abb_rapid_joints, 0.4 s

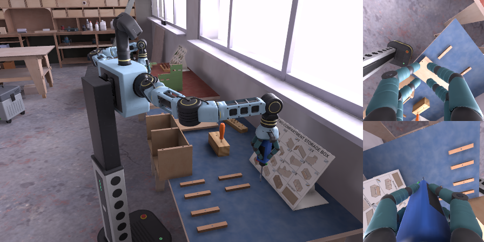R joints 121 96 -113 66 -96 95 8, 324 -690 1144, 1 -1 -100, -79 61 -1, 15, tips 19 -14 129, 19 17 130, -19 18 130, -19 -17 130. L joints 79 93 -63 123 -80 103 52, 352 378 1217, 0 -1 -100, 94 35 0, 12, tips 19 14 131, 19 -14 131, -19 -14 132, -19 14 131. Torso joints 861. Base. Camera -486 -1242 1735, 52 73 -43, 81 -58 -1
T_ROB_R: MoveAbsJ [120.8,96.4,-112.6,66.2,-96.3,95.3,7.8], vmax, fine, tool0;
T_ROB_R: g_MoveTo 15.1;
T_ROB_R: Set_thumb [19.5,-14.5,128.6];
T_ROB_R: Set_index [18.6,16.8,130.0];
T_ROB_R: Set_middle [-18.6,18.4,130.3];
T_ROB_R: Set_ring [-18.6,-17.1,130.4];
T_ROB_L: MoveAbsJ [79.4,92.7,-62.5,122.7,-79.9,103.5,51.9], vmax, fine, tool0;
T_ROB_L: g_MoveTo 12.0;
T_ROB_L: Set_thumb [18.5,14.0,131.0];
T_ROB_L: Set_index [18.6,-14.1,130.9];
T_ROB_L: Set_middle [-18.6,-13.9,131.5];
T_ROB_L: Set_ring [-18.6,13.9,131.0];
Set_torso [861.2];
Set_base [0.0,0.0,0.0];

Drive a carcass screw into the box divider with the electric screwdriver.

T_ROB_R: MoveAbsJ [121.0,96.6,-112.2,67.4,-96.7,95.9,8.8], vmax, fine, tool0;
T_ROB_R: g_MoveTo 0.2;
T_ROB_R: Set_thumb [17.8,21.7,103.5];
T_ROB_R: Set_index [19.6,-35.2,73.0];
T_ROB_R: Set_middle [-17.6,-33.6,72.4];
T_ROB_R: Set_ring [-17.6,35.9,72.4];
T_ROB_L: MoveAbsJ [79.2,93.0,-62.8,121.9,-80.1,103.1,50.9], vmax, fine, tool0;
T_ROB_L: g_MoveTo 12.2;
T_ROB_L: Set_thumb [18.5,14.2,131.1];
T_ROB_L: Set_index [18.6,-13.8,131.5];
T_ROB_L: Set_middle [-18.6,-13.8,131.6];
T_ROB_L: Set_ring [-18.6,14.9,131.2];
Set_base [30.1,28.6,3.0];
